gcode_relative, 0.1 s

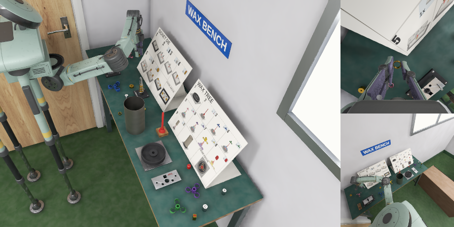R 732 152 90, 6 -7 -100, -75 -66 0, 20. Base. Camera 288 -1300 1163, 30 62 -73, 92 -38 5

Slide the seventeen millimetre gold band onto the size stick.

G91 G1 X-9.2 Y-13.2 Z16.4 A-0.5 B-0.2 C3.9 S0.0
